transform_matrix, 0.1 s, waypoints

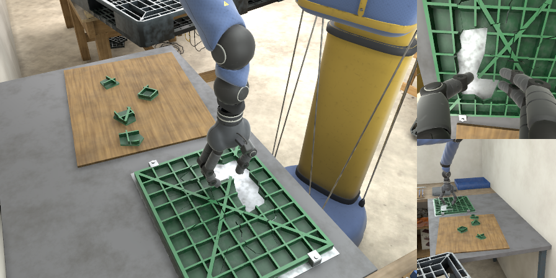R 690 6 59, 0 0 -100, 93 -36 0, 53, tips 0 -39 177, 15 37 178, -15 37 178. Base. Camera 1216 430 754, -55 -52 -65, -68 73 0
matrix: 0.360 0.933 0.005 0.690 0.933 -0.360 0.004 0.006 0.005 0.003 -1.000 0.059; gripper: 0.053; thumb: 0.000 -0.039 0.177; index: 0.015 0.037 0.178; middle: -0.015 0.037 0.178
base: 0.000 0.000 0.000

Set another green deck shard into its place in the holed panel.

matrix: 0.360 0.933 0.005 0.690 0.933 -0.360 0.004 0.005 0.006 0.003 -1.000 0.063; thumb: 0.000 -0.038 0.177; middle: -0.015 0.036 0.178
base: 0.000 0.001 0.000
